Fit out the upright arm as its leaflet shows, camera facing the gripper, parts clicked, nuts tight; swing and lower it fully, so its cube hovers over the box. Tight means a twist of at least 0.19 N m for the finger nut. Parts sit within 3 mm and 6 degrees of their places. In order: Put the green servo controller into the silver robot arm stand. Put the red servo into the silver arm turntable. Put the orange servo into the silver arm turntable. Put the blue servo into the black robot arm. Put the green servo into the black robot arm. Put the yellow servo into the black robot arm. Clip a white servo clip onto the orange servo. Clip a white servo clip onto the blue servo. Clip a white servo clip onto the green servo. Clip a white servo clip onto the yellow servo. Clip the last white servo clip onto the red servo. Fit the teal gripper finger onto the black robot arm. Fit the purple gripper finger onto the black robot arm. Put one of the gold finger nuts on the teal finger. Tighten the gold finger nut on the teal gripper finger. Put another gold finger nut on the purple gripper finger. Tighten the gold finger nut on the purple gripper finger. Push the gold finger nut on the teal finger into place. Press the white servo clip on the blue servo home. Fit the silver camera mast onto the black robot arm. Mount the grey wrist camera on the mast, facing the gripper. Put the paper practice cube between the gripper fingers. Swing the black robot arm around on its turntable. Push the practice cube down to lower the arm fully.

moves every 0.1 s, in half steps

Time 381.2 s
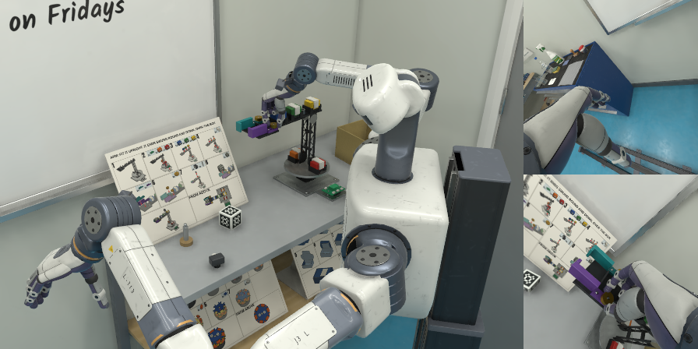C529 R506687668500600499423501564007t508531625i521562625m507545569r490541562l479541556e604645630 L408678452500600500598500480096t515512623i521394624m504394625r487393622l472396602e478669390

Rt512512496i495489496
hold
Rt504500500i497502500
Rt502497500i499505500
Rt501496500i499505500
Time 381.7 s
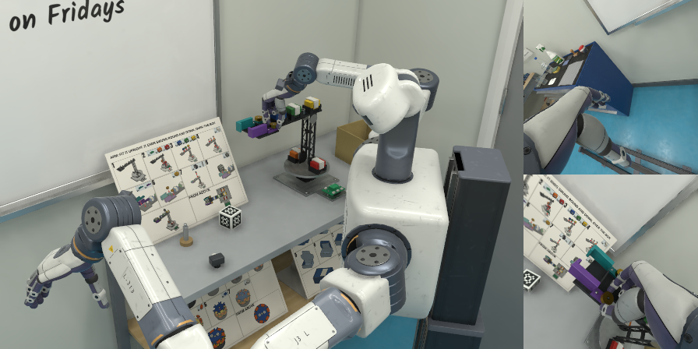C529 R506687668500600499423501564013t516528625i515566625m507545569r490541562l479541556e604645630 L408678452500600500598500480096t515512623i521394624m504394625r487393622l472396602e478669390

Rt496497500i503503500
Rt490500500i510500500
Rt485505500i515495500
Rt486508500i514493500
Rt493509499i506492499
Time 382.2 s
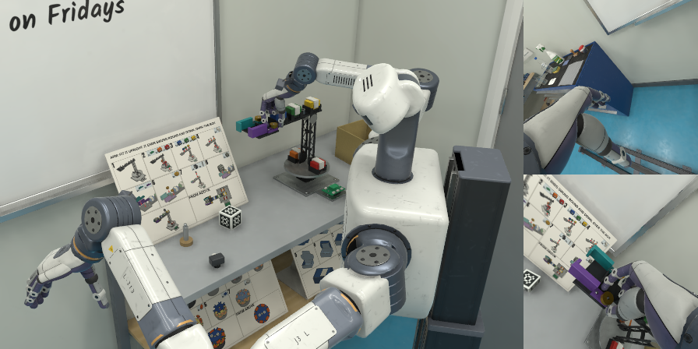C529 R506687668500600499423501564008t500531625i531563626m507545569r490541562l479541556e604645630 L408678452500600500598500480096t515512623i521394624m504394625r487393622l472396602e478669390

Rt503511499i498490498
Rt509513499i493487497
Rt512508500i494490498
hold
Rt511507499i495492497
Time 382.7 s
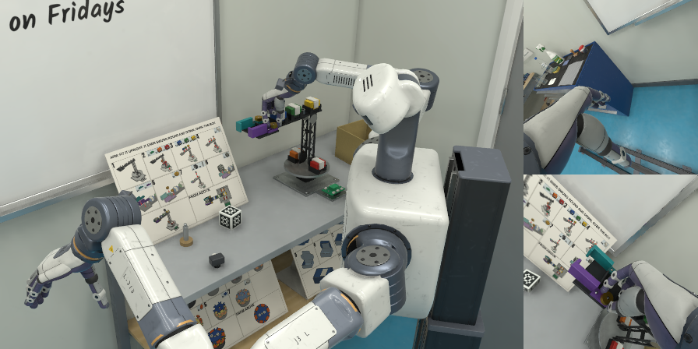C529 R506687668500600499423501564001t503535625i528558626m507545569r490541562l479541556e604645630 L408678452500600500598500480096t515512623i521394624m504394625r487393622l472396602e478669390

Rt511507498i494492496
Rt512508498i493492496
Rt513509497i494492496
Rt513511497i494491496
Rt512512496i495490496
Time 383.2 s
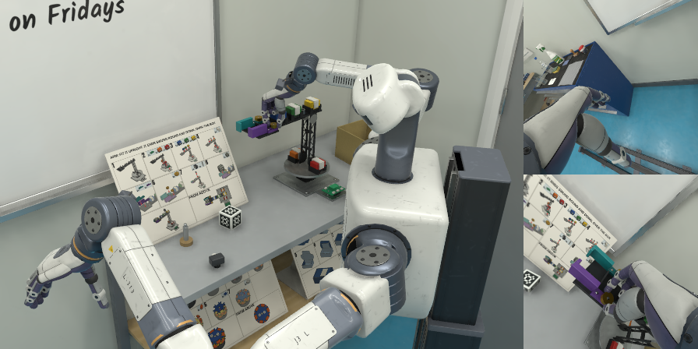C529 R506687668500600499423501564008t510531625i520562625m507545569r490541562l479541556e604645630 L408678452500600500598500480096t515512623i521394624m504394625r487393622l472396602e478669390

Rt511513496
Rt505500499i496501500
Rt503498499i498503500
Rt501496500i498505500
Rt498497500i501504500
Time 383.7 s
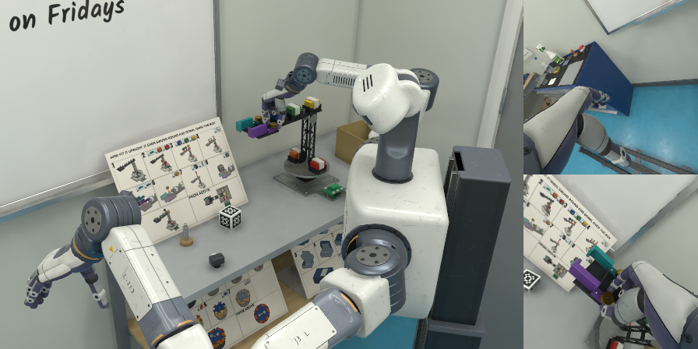C529 R506687668500600499423501564014t516527625i515567625m507545569r490541562l479541556e604645630 L408678452500600500598500480096t515512623i521394624m504394625r487393622l472396602e478669390

Rt492499500i507502500
Rt487503500i513497500
Rt485507500i515493500
Rt490508500i509492500
Rt499510500i501491499
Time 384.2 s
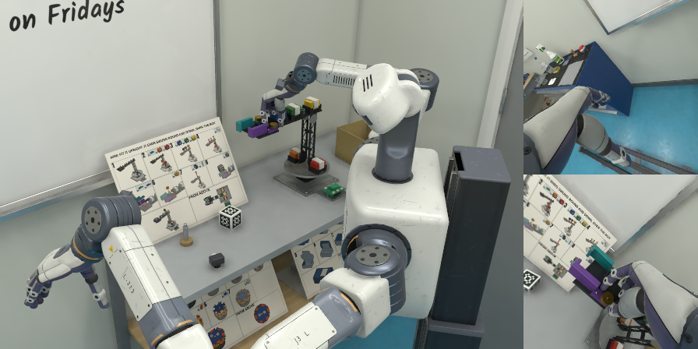C529 R506687668500600499423501564006t499532625i531561626m507545569r490541562l479541556e604645630 L408678452500600500598500480096t515512623i521394624m504394625r487393622l472396602e478669390

Rt508512499i495488497
Rt511513498i493487496
Rt511507499i495491497
Rt511507499i495492497
Rt511507499i494492497
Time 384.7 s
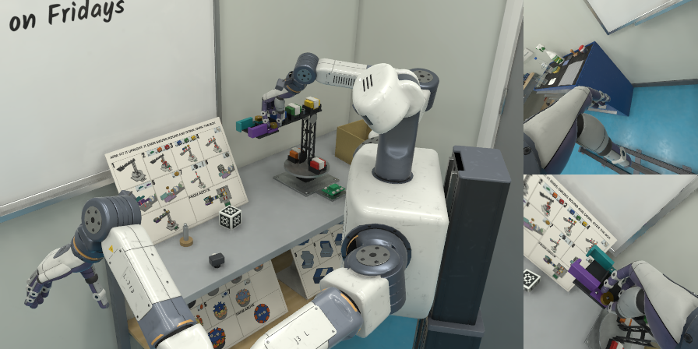C529 R506687668500600499423501564002t503535625i527558625m507545569r490541562l479541556e604645630 L408678452500600500598500480096t515512623i521394624m504394625r487393622l472396602e478669390

Rt512508498i494492496
Rt513509497i494492496
Rt513510497i494491496
Rt512511496i494490496
Rt511513496
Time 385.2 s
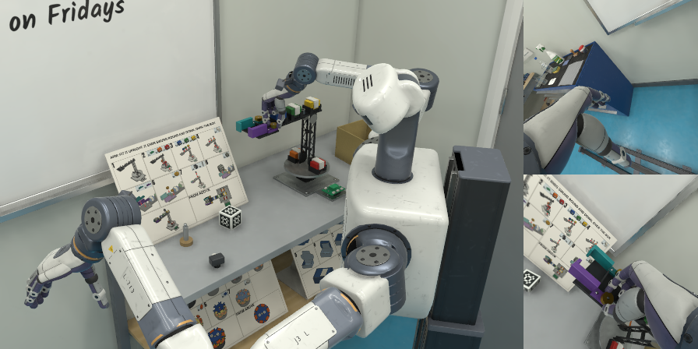C529 R506687668500600499423501564009t511530625i518563625m507545569r490541562l479541556e604645630 L408678452500600500598500480096t515512623i521394624m504394625r487393622l472396602e478669390

hold
Rt503499500i498502500
Rt502496499i498505500
Rt501496500i499505500
Rt495497500i504503500
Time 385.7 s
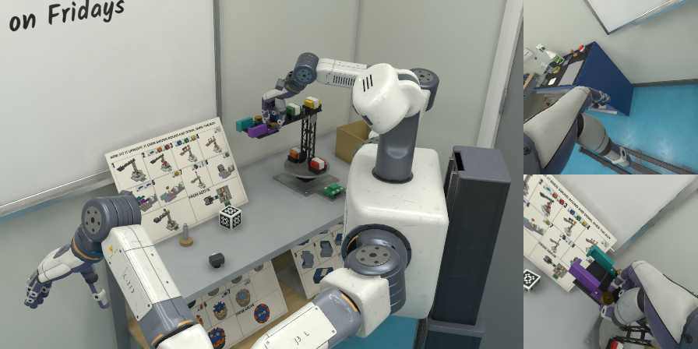C529 R506687668500600499423501564015t516526625i515567625m507545569r490541562l479541556e604645630 L408678452500600500598500480096t515512623i521394624m504394625r487393622l472396602e478669390

Rt489501500i511499500
Rt484506500i514494500
Rt487508500i513493500
Rt495510500i505492500
Rt505512499i498490498
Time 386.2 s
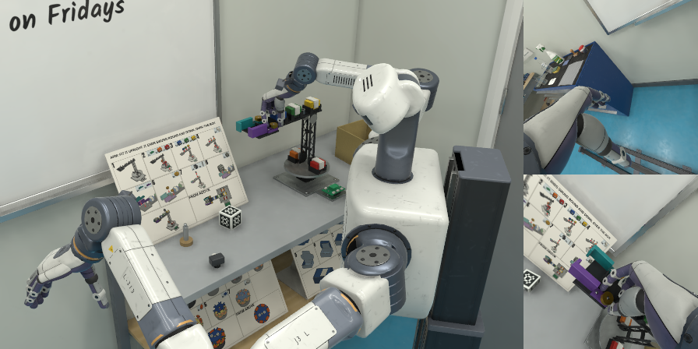C529 R506687668500600499423501564004t499534625i531560626m507545569r490541562l479541556e604645630 L408678452500600500598500480096t515512623i521394624m504394625r487393622l472396602e478669390

Rt511513499i493487497
Rt512508499i494491497
hold
Ri495492497
Rt511507498i494492496
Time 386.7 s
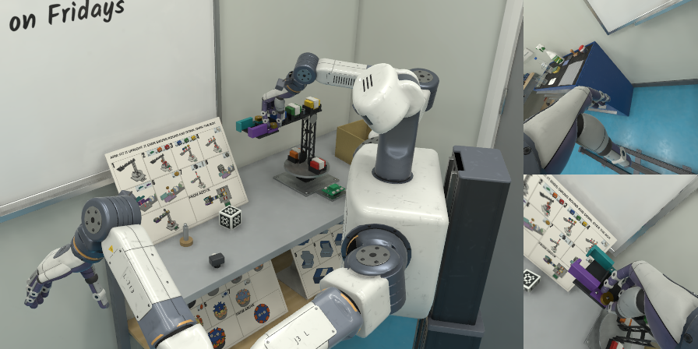C529 R506687668500600499423501564002t503535625i527558626m507545569r490541562l479541556e604645630 L408678452500600500598500480096t515512623i521394624m504394625r487393622l472396602e478669390

Rt512508498i494492496
Rt513509497i494492496
Rt512510497i494491496
Rt512512496i495490496
Ri496489496
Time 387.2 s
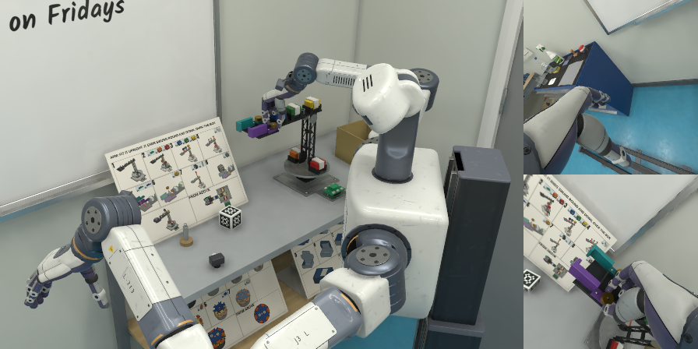C529 R506687668500600499423501564009t512530625i518563625m507545569r490541562l479541556e604645630 L408678452500600500598500480096t515512623i521394624m504394625r487393622l472396602e478669390

Rt504500500i497501500
Rt502497500i499504500
Rt501496500i500505500
Rt498497500i503504500
Rt492500500i508500500
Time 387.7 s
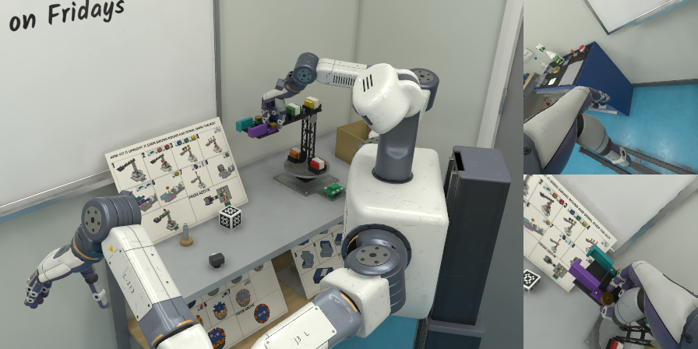C529 R506687668500600499423501564016t513526625i518568625m507545569r490541562l479541556e604645630 L408678452500600500598500480096t515512623i521394624m504394625r487393622l472396602e478669390

Rt486504500i512496500
Rt486508500i512493500
Rt492509500i507492500
Rt502510499i500490499
Rt509512499i494488497
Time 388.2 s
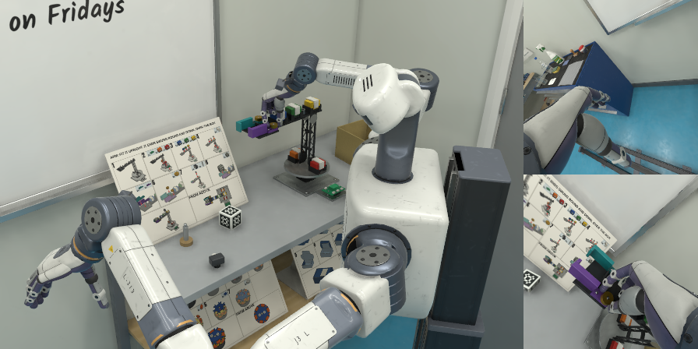C529 R506687668500600499423501564000t500536625i530558625m507545569r490541562l479541556e604645630 L408678452500600500598500480096t515512623i521394624m504394625r487393622l472396602e478669390

Rt511512498i493488496
Rt511507499i495492497
hold
Ri495492497
hold
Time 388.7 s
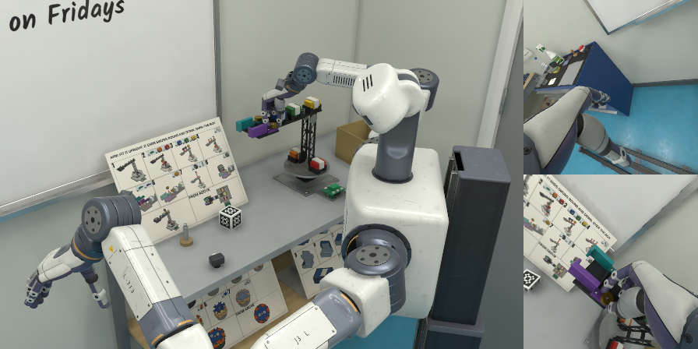C529 R506687668500600499423501564002t503535625i527558625m507545569r490541562l479541556e604645630 L408678452500600500598500480096t515512623i521394624m504394625r487393622l472396602e478669390

Rt510508499
Ri496492497
hold
Rt510509499
Rt510509498
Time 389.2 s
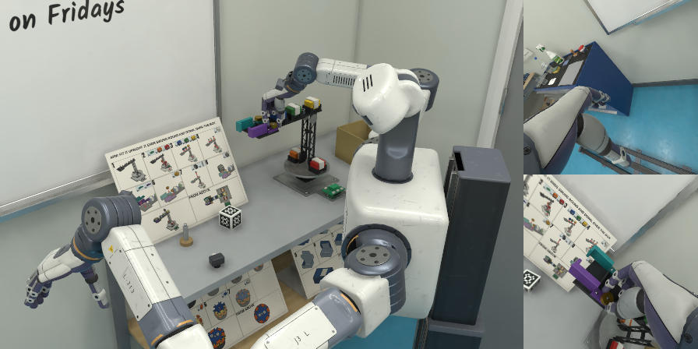C529 R506687668500600499423501564004t505533625i525560626m507545569r490541562l479541556e604645630 L408678452500600500598500480096t515512623i521394624m504394625r487393622l472396602e478669390

Rt505509498i498492497
Rt500502499i501499499
Rt496497500i503504500
Rt498496500i502505500
Rt503495500i498506500
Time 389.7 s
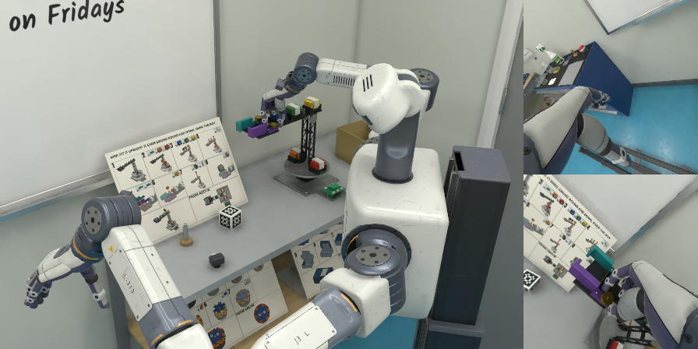C529 R506687668500600499423501564009t502530625i527564626m507545569r490541562l479541556e604645630 L408678452500600500598500480096t515512623i521394624m504394625r487393622l472396602e478669390

Rt508495500i492505500
Rt511496500i490504500
Rt499500500i501500500
Rt499500500i501500500m500499502r500500502l500499501
Rt504499500i497500500m499499504l500498503
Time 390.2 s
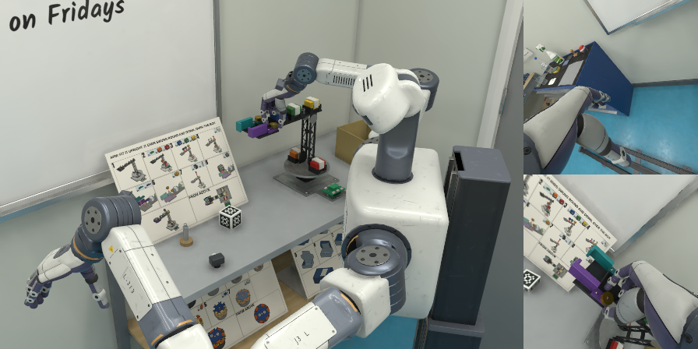C529 R506687668500600499423501564014t508527625i522568626m507544570r490541563l478540557e604645630 L408678452500600500598500480096t515512623i521394624m504394625r487393622l472396602e478669390

Ri493501500m499499505
Rr500500502l500500502
R500502500501500502500
R500504500i499500500r500499501
Rr500499501l501500500
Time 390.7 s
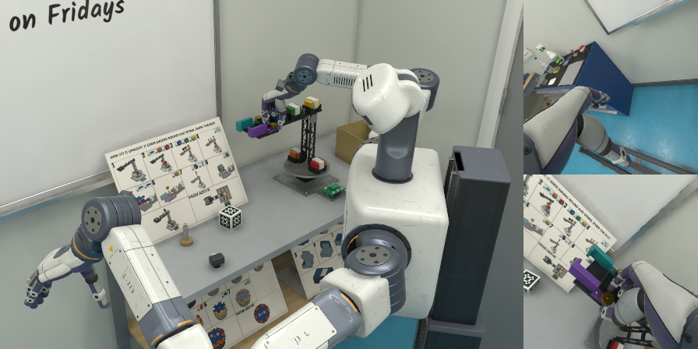C529 R506688668499600499423500564016t515525625i516569626m506544574r490541566l478539560e605645630 L408678452500600500598500480096t515512623i521394624m504394625r487393622l472396602e478669390

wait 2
Rt500507500i500494500
hold
Ri500493500
Rt500504499i500497499
R498500501t501508498i501492498m500500499r500500499l500500499
Rt501512496i502488496m500500497r500500497l500500497
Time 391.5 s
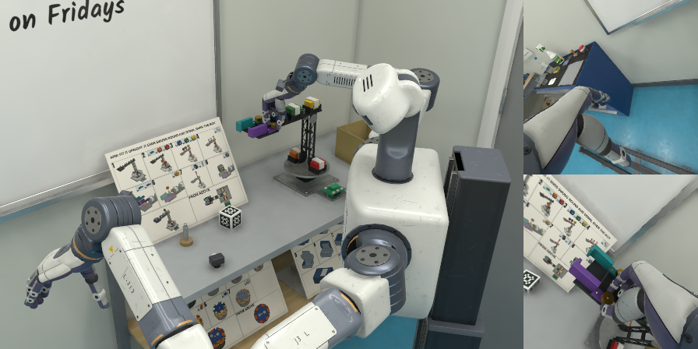C529 R506688668499600499423500564011t515529625i515565626m506544574r490540566l479539559e605645630 L408678452500600500598500480096t515512623i521394624m504394625r487393622l472396602e478669390

Rt501514496i502487496
Rm500500497r500500497
Rm500500497r500500497l501501498
Rm500500497l501501498
Rm500500497r500500497l501501498
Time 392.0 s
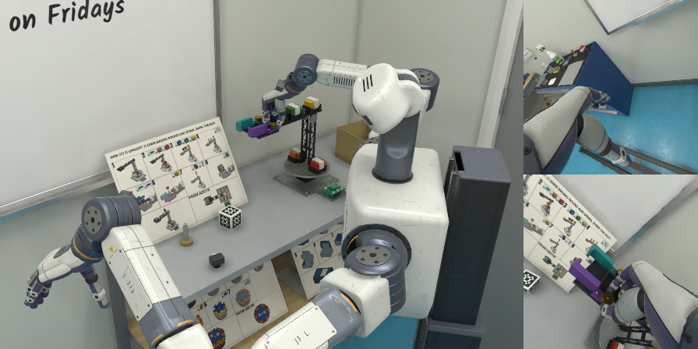C529 R506688668499600499423500564010t515529625i516564626m506544569r491540561l479540555e605645630 L408678452500600500598500480096t515512623i521394624m504394625r487393622l472396602e478669390

Rm500500497r500500497l500500498
hold
Rm500500497r500501497l500500498
hold
Rm500500497r499501498l500501498
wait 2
Rm500501499r500502499l500501499
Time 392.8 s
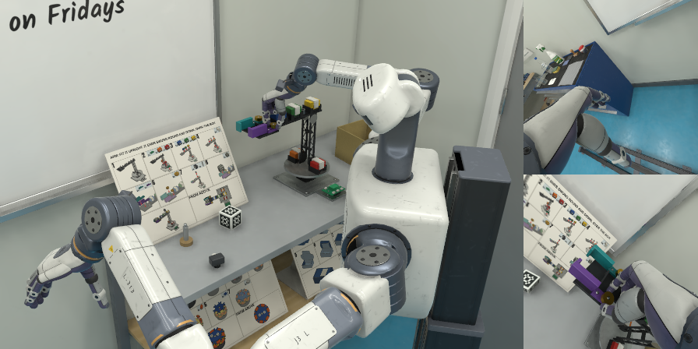C529 R506688668499600499423500564010t515529625i516564626m506545563r490542556l478542551e605645630 L408678452500600500598500480096t515512623i521394624m504394625r487393622l472396602e478669390

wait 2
Rt501507498i501493498m500499501r500499501l500499501
Rt500496500i500504500m500499503r500498502l500499502
Rt498495500i501505500r500498503l501499503
Rt494497500i506503500m500500503r500499503
Rt488502500i511499500m500500502l501500502
Rt486506500i514494500m500500502r500500502
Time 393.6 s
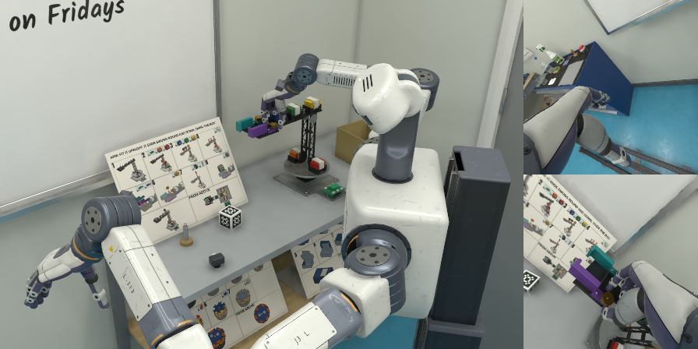C529 R506688668499600500423500564016t509525625i521567626m506544567r490540560l479541554e604645630 L408678452500600500598500480096t515512623i521394624m504394625r487393622l472396602e478669390

Rt489508500i510492500m500500502l500500501
Rt497509500i503491499
Rt506512500i496489498r500500501l500500501
Rt511513499i493487497m500500501
Rt511508499i494491497r500500501
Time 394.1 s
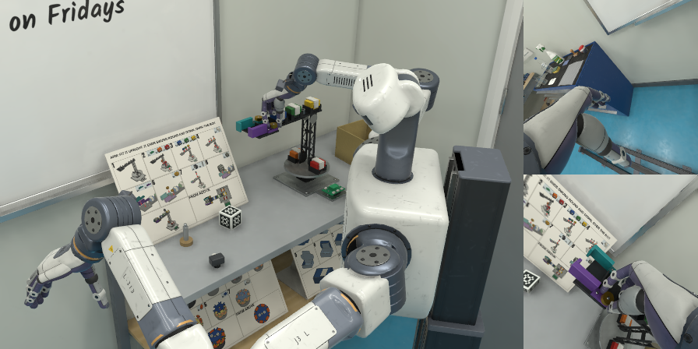C529 R506688668499600499423500564001t501535625i529557625m506544569r490540561l478541555e605645630 L408678452500600500598500480096t515512623i521394624m504394625r487393622l472396602e478669390

Rt511508499i495492497m500500501
Rt511507498i494492496r500500501
Rt512509498i494492496l500499501
Rt512510497i493492496
Rt512511497i494491496
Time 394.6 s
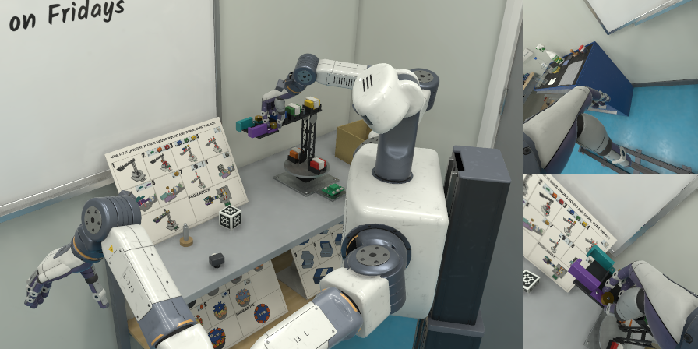C529 R506688668499600499423500564006t507531625i523560626m506544570r490540562l478540556e605645630 L408678452500600500598500480096t515512623i521394624m504394625r487393622l472396602e478669390

Rt511512496i494490496m500500501
Rt510513496
Rt509513496
Rt503499499i498502500
Rt502496499i499505500
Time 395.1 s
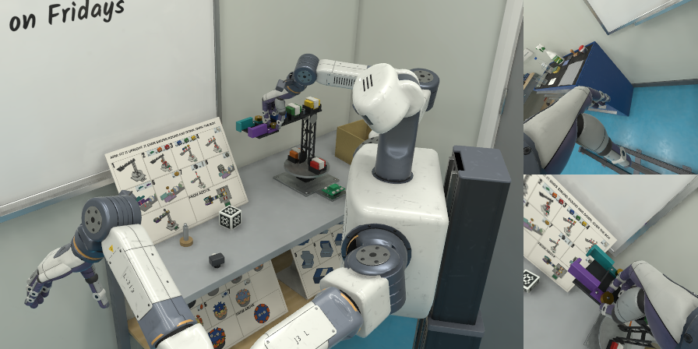C529 R506688668499600500423500564010t516529625i516563625m506544570r490540562l478540556e605645630 L408678453500600500598500480096t515512623i521394624m504394625r487393622l472396602e478669390

Rt501495500i499506500
Rt497497500i503504500
Rt489500500i509500500
Rt484505500i514495500
Rt485508500i514493500
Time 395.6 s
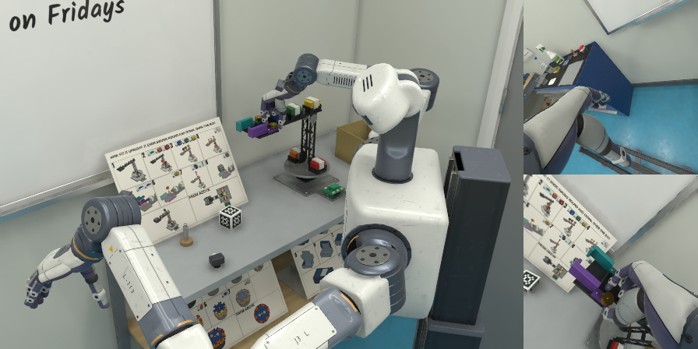C529 R506688668499600499423500564015t507526625i524567626m506544571r490540562l478540556e604645630 L408678452500600500598500480096t515512623i521394624m504394625r487393622l472396602e478669390

Rt493509500i507492500
Rt503511500i499490499
Rt509513499i493487497
Rt512508500
hold
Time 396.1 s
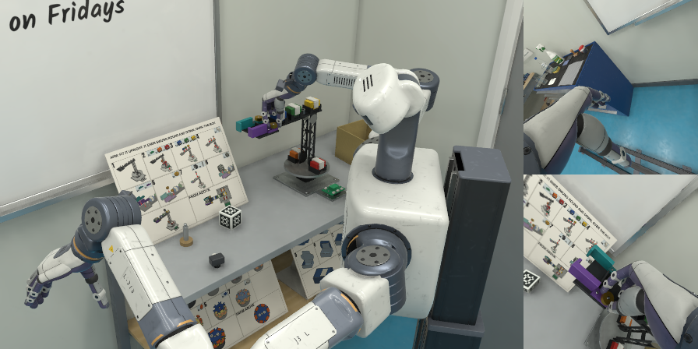C529 R506688668499600499423500564000t502536625i528557625m506544571r490540562l478540556e605645630 L408678452500600500598500480096t515512623i521394624m504394625r487393622l472396602e478669390

Rt511506499i495493497
Rt511507498i494493496
Rt511508497i493493496
Rt512509497i493492496
Rt512510497
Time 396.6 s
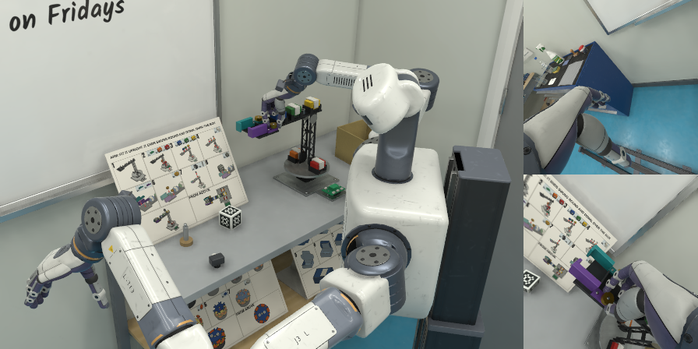C529 R506688668499600499423500564006t507531625i522560625m506544571r490540562l478540556e604645630 L408678452500600500598500480096t515512623i521394624m504394625r487393622l472396602e478669390

Rt512511497i495490497
Rt511513497
Rt507499500i496502500
Rt506497500i498504500
Rt504495500i498506500
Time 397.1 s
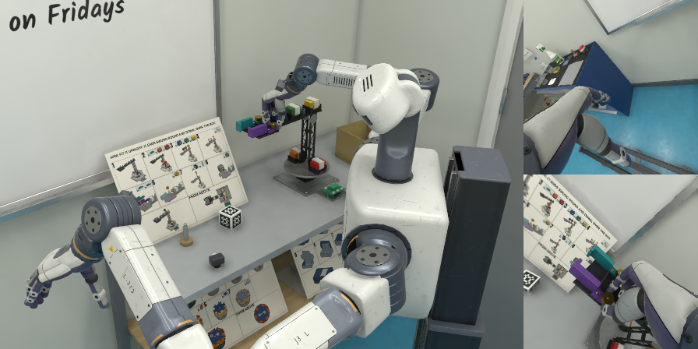C529 R506688668499600499423500564011t515528625i515564626m506544571r490540562l478540556e605645630 L408678452500600500598500480096t515512623i521394624m504394625r487393622l472396602e478669390

Rt500496500i501504500
Rt493499500i507502500
Rt486503500i513497500
Rt484507500i515493500
Rt489508500i509492500
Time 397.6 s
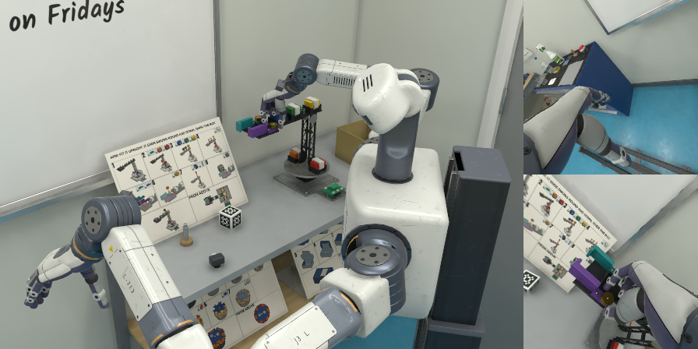C529 R506688668499600500423500564013t504527626i527565626m506544571r490540562l478540556e605645630 L408678452500600500598500480096t515512623i521394624m504394625r487393622l472396602e478669390

Rt499510499i502491498
Rt508513499i495488497
Rt511513498i493487496
Rt511507500i495492498
Rt511506499i495493497
